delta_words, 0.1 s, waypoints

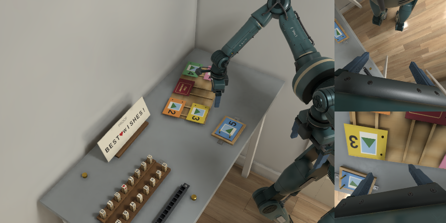R 211 1088 1141, 0 100 0, -3 0 100, 95. L 411 835 647, 0 100 0, 32 0 -95, 110. Base. Camera 1155, 0 72 69, 100 0 0

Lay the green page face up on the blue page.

R left 45 down 2 away 131 tipaway 1 cw 53 L right 0
